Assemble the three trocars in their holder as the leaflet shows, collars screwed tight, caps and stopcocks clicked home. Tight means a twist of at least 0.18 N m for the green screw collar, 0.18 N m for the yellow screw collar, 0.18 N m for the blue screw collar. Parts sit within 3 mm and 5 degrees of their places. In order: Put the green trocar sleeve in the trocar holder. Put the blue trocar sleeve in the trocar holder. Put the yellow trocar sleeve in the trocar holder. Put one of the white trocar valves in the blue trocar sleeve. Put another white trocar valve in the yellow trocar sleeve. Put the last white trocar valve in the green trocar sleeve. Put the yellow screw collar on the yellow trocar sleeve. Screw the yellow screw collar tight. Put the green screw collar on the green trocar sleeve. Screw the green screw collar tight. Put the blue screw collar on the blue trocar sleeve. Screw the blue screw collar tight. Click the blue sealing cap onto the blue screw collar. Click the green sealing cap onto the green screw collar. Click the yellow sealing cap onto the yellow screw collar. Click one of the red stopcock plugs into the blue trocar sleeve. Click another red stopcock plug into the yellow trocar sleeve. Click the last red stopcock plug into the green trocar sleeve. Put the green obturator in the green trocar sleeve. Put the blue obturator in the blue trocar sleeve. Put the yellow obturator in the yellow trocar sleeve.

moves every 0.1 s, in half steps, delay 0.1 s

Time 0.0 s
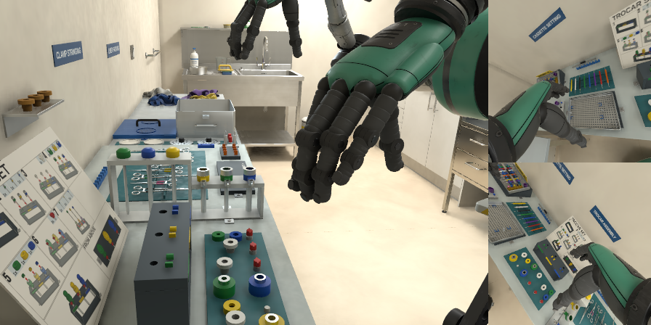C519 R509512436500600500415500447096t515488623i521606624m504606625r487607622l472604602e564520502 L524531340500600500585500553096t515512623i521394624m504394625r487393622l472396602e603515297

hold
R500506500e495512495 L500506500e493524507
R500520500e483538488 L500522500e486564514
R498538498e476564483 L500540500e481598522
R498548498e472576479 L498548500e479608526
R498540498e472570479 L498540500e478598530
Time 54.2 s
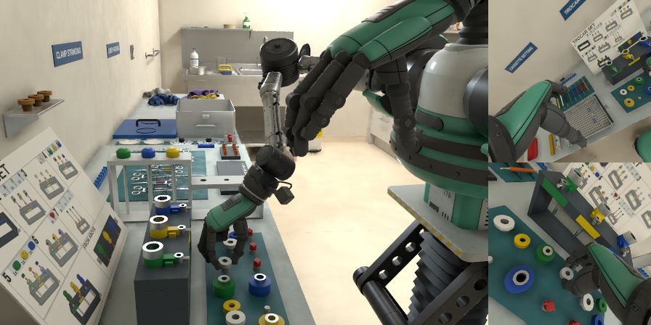C519 R490613428500600500404500471020t515528624i524562626m506564625r490540563l479539557e519522510 L527527349500600500599500512096t515512623i521394624m504394625r487393622l472396602e603520298

R507422505498498500500l500500498e515450524
R493398511498496500500t501507498m500498499r500501498l500500498
R472392517500494500500r500501498l500501498
R441396521500494500500t501508498i499494498m500497499r500501498l500501498
R417412524500494500500r500501498e524460521
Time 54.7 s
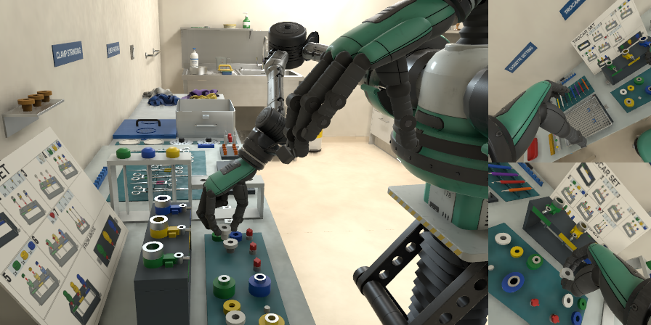C519 R488592430500600499405499469019t515529624i524562626m506564624r490540560l479539554e524511517 L527527349500600500599500512096t515512623i521394624m504394625r487393622l472396602e603520298

R398428528500494500500l500501498e515472510
R392438525500494502500r499501498e506482501
R402454525e499492494
R419468521500496502500e495494489
R450496512r500501499l500501499e493504491
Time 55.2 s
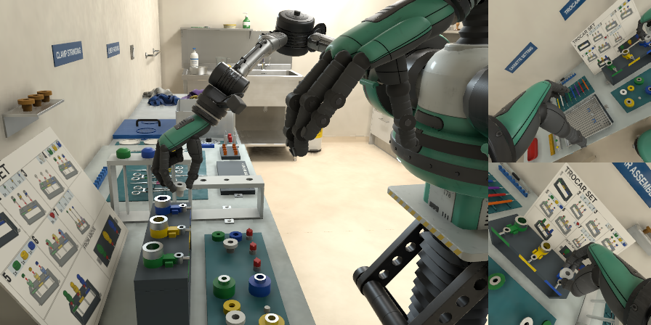C519 R464574437499600498407499465018t515529624i524561625m507563624r490542557l478541552e527505519 L527527349500600500599500512096t515512623i521394624m504394625r487393622l472396602e603520298

R477516505
R496518502
hold
hold
hold
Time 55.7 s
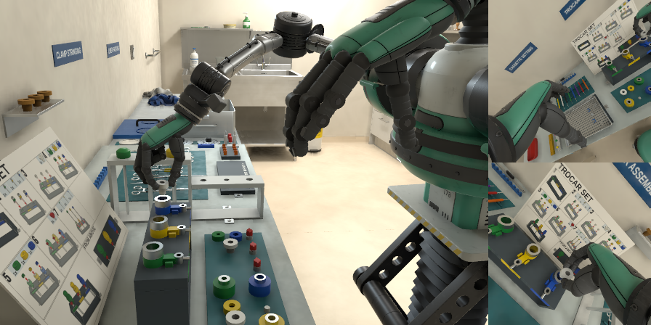C519 R457576438499600498407498463018t515529624i524561625m507563624r490542556l478542551e525506518 L527527349500600500599500512096t515512623i521394624m504394625r487393622l472396602e603520298

hold
R500504500
R500512498
R500518498
R500520500
R500522500
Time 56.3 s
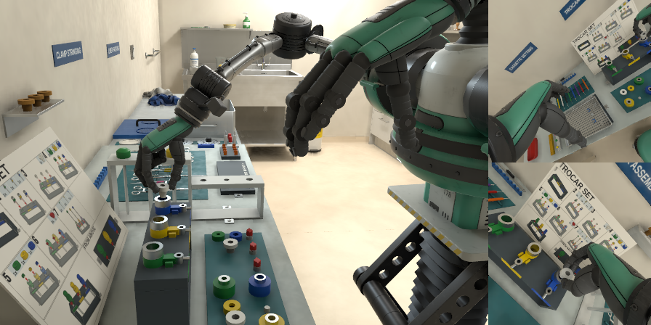C519 R458578438499600498407498463018t515529624i524561625m507563624r490542556l478542551e525507518 L527527349500600500599500512096t515512623i521394624m504394625r487393622l472396602e603520298

R500520500
R500512500
hold
hold
hold
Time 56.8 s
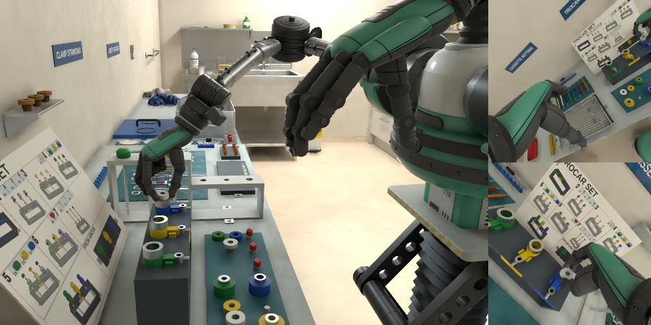C519 R457581438499600498407498463018t515529624i524561625m507563624r490542556l478542551e524509517 L527527349500600500599500512096t515512623i521394624m504394625r487393622l472396602e603520298

hold
hold
R502502500t500507498m499499500r500501500
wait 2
R500502500
hold
Rt500503499i500497499m500499500
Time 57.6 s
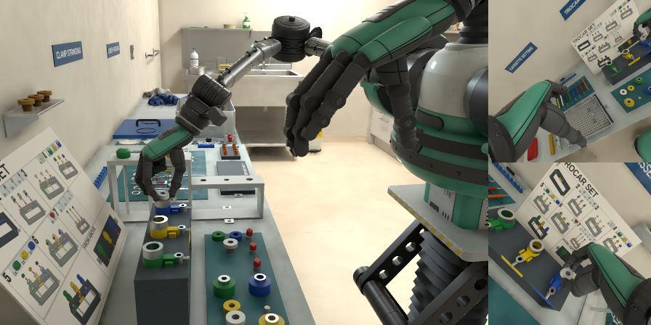C519 R458581438498600498407498463018t514529624i524561625m506563624r490543556l478542551e524509517 L527527349500600500599500512096t515512623i521394624m504394625r487393622l472396602e603520298

Rt500501500i500501500m500501500
Rt500499500
Rt500499500i500502500m500502500
Rt500498500i500502500m500503501
Rt500498500i500503500m500504501
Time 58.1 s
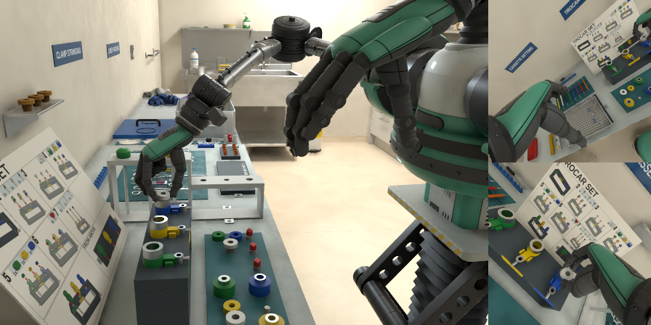C519 R458581438499600498407498463022t514526624i524563625m506564624r490543556l478542551e524509517 L527527349500600500599500512096t515512623i521394624m504394625r487393622l472396602e603520298

Rt501492500i500511500m500512501r500498503l500499503
Rt501489500i500513500m500517501r500497504
Rt501492500r500498506l501498506
Rm500504500l500499504
Rm501498500r500500503l500500503
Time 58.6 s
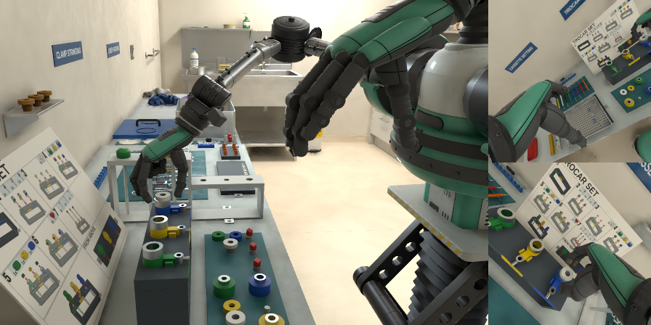C519 R458582438499600498407498463047t515516624i524577625m506580625r490540561l478540555e524509517 L527527349500600500599500512096t515512623i521394624m504394625r487393622l472396602e603520298

Rr500500502l500500502
R500490500r500500502
R500474500r500500502
R508464503500498500500r500500502l501500501
R521464507500496498500
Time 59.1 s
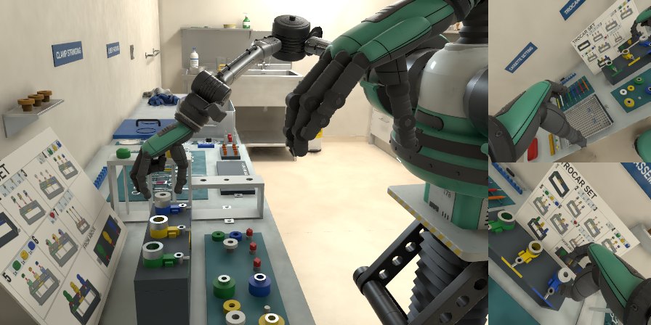C519 R458579438499600498407498463047t515516624i524577625m507577625r490540565l478540558e525508518 L527527349500600500599500512096t515512623i521394624m504394625r487393622l472396602e603520298

R545478513500492498500r500500501e524488531
R572498521500486500500l500499501e535496546
R591520527500484500500e542504555
R599534530500484500500
R597554530500484498500
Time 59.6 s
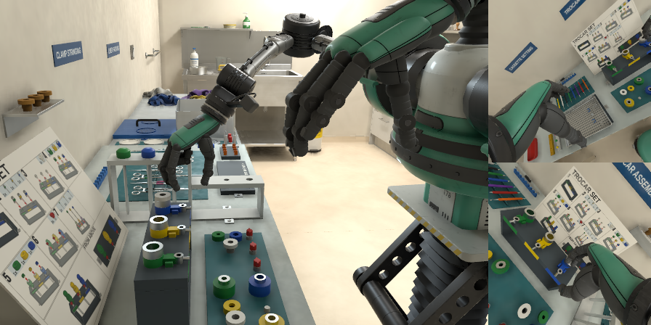C519 R474577443499600498411498454047t515516624i524577625m507577625r490540566l479539560e532506527 L527527349500600500599500512096t515512623i521394624m504394625r487393622l472396602e603520298

R588572525500484498500
R568590518502484498500e520558533
R545600513502484498500
R525594507500488498500
R512574503500492500500
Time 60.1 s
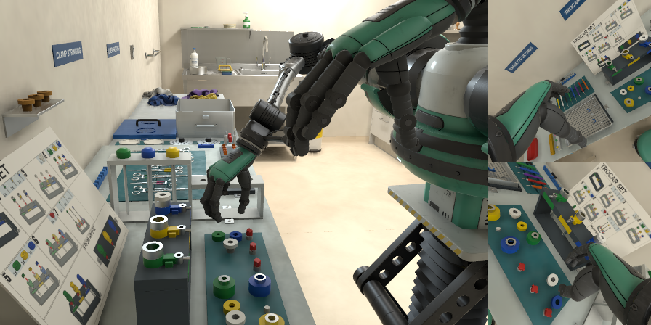C519 R491598448500600499418499442047t515516624i524577625m507577625r490540566l479539560e539518537 L527527349500600500599500512096t515512623i521394624m504394625r487393622l472396602e603520298

R504546500500496500500
hold
hold
R500498500
hold
hold
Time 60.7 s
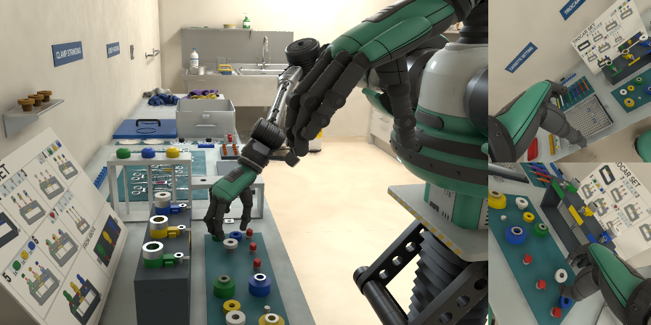C519 R492606448500600499420499440047t515516624i524577625m507577625r490540566l479539560e538523536 L527527349500600500599500512096t515512623i521394624m504394625r487393622l472396602e603520298

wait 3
R498514500
R498530502
R500536500
R500530500
R500518500502498500500
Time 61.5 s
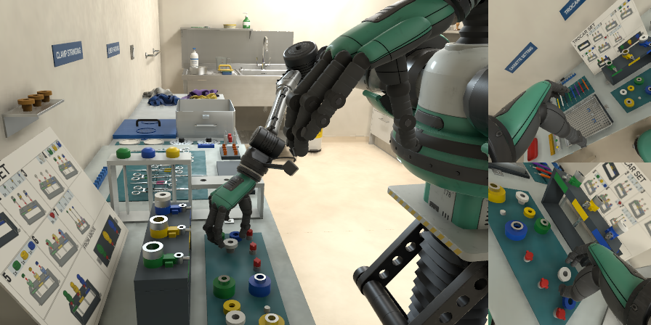C519 R492612448500600499420499440047t515516624i524577625m507577625r490540566l479539560e536525535 L527527349500600500599500512096t515512623i521394624m504394625r487393622l472396602e603520298

hold
hold
hold
Rt500505500i500495500m500496500
hold
Ri500495500m500496500
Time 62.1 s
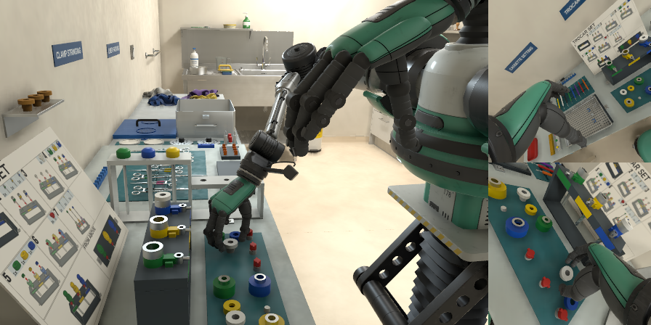C519 R492613448500600500420500440042t515518624i524575625m507575625r490540566l479539560e536526535 L527527349500600500599500512096t515512623i521394624m504394625r487393622l472396602e603520298

Rt500504500i500495500m500496500
Ri500495500m500496500
Rt500504500i500495500m500496500
Rt500504500i500495500m500496500
Rt500504500i500495500m500496500
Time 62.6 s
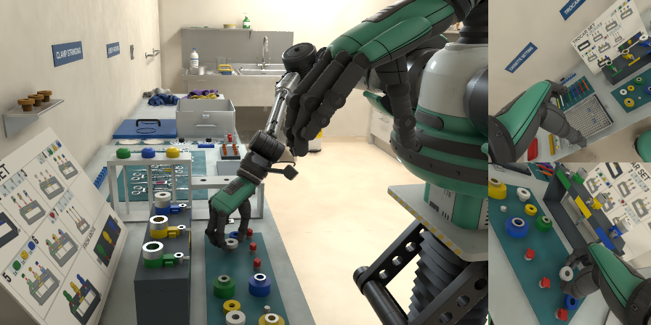C519 R492613448500600500420500440030t515524624i524567625m507569625r490540566l479539560e536526535 L527527349500600500599500512096t515512623i521394624m504394625r487393622l472396602e603520298

Rt500504500i500495500m500496500
Rt500499500i499500500m500496500
Rm500496501
Rt501505499i499497499m499500500
Rt501511498i500494499m499499499r500500497l501500498
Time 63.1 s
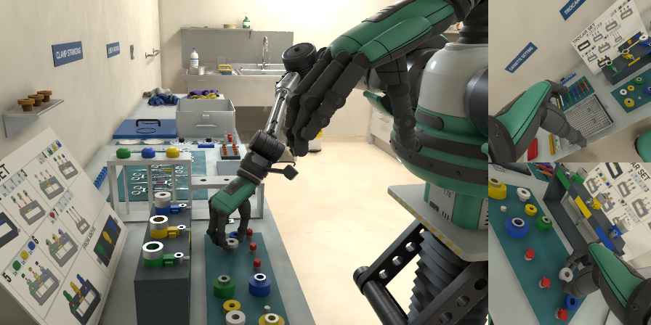C519 R492613448500600500420500440026t515524624i523565626m507564626r490540566l479539560e536526535 L527527349500600500599500512096t515512623i521394624m504394625r487393622l472396602e603520298

Rt500507499i500496499m500501499
R500494500m500499499r500500497l501500497
R500482500t500505499i499496499m500498499r500500497l500500497
R500458496500502500500t501505499m500497499r500500497
R499432488500506500500r500500497l500501498
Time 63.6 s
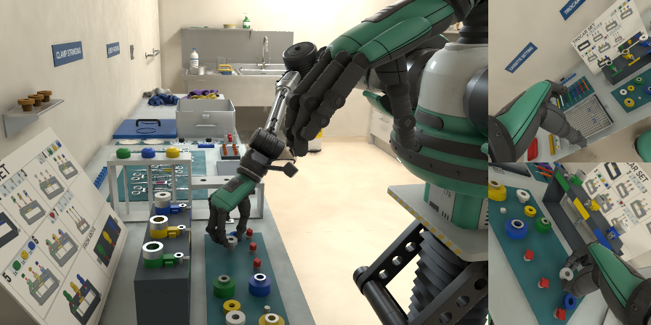C519 R492611448500600500420500440022t514527624i524563625m506565625r490540562l479539556e536525535 L527527349500600500599500512096t515512623i521394624m504394625r487393622l472396602e603520298

R485410470498512500500t501506499i500496499r500501498l500501498
R462402449498516500500e466456464
R442408431500516500500r500501498l500501498
R427418423500516500500t501506499i499495499
R419426418500516500500m500498500r499501499l500501499
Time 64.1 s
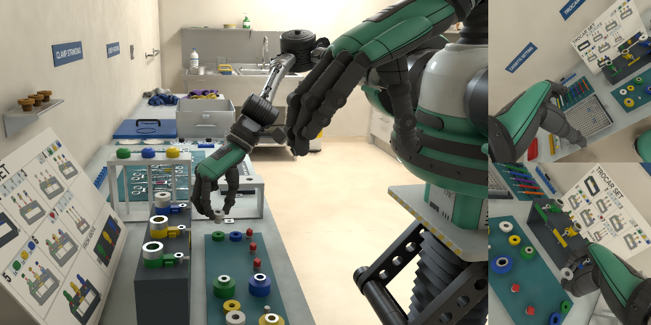C519 R483589437500600499414499449020t515528624i524562625m506564624r490541559l479540553e531516529 L527527349500600500599500512096t515512623i521394624m504394625r487393622l472396602e603520298

R415430417500518502500r499501499e449466407
R421438422500516502500t501507499m500497500e457468406
R428448429498514502500t501508498i499495499m500497499r500501499l500500499
R446470447498510502500t501509498i499494499m500496499r500501499
R469502470l500501499
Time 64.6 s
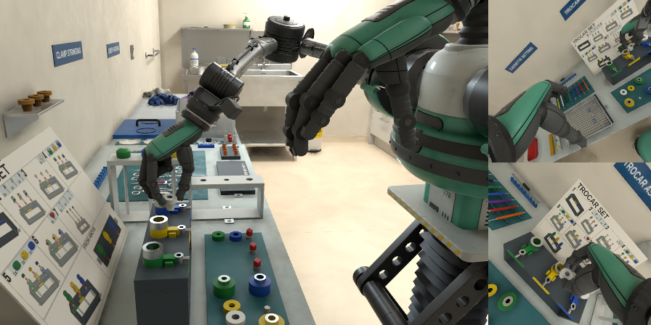C519 R463573417500600498408499462019t515529624i524562626m507563625r490542557l478541552e519509507 L527527349500600500599500512096t515512623i521394624m504394625r487393622l472396602e603520298

R487518490
hold
hold
hold
hold
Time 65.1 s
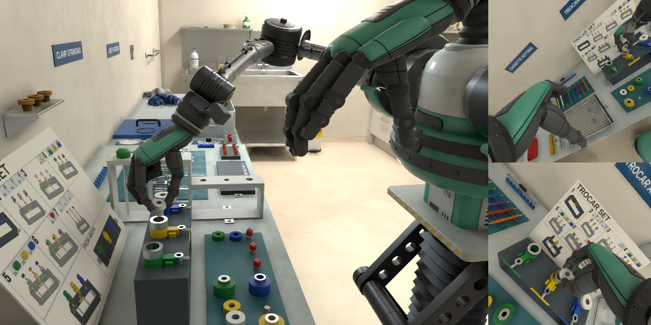C519 R461575415499600498407499463018t515529624i523561626m507562625r490543557l478542551e517510502 L527527349500600500599500512096t515512623i521394624m504394625r487393622l472396602e603520298

R500506500498500500500
R498512500496500500500
R498518502
R498520502
R500522500
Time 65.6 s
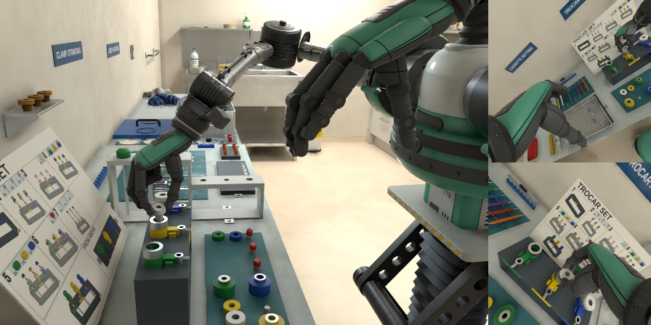C519 R460578415499600497407498463018t515529624i523561626m507562625r490543557l478542551e517512502 L527527349500600500599500512096t515512623i521394624m504394625r487393622l472396602e603520298

R502520498
R502512500
hold
hold
R500502500t500504499i500497499m500499499
Rt500499500i500500501m500499500
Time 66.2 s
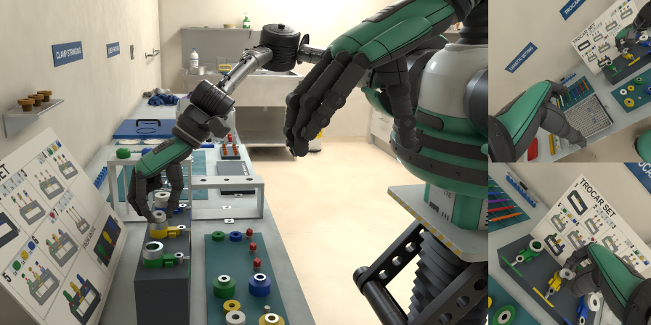C519 R460581415499600496407498463018t515529624i523561626m507562625r490543557l478542551e517513502 L527527349500600500599500512096t515512623i521394624m504394625r487393622l472396602e603520298

Ri500501500m500501500
Rt500499500i500502500m500502501
Rt500499499i500503499m500503500
Rt500498500i500503500m500504501
Rt500492500i500511500m500511501r500500502l501498502
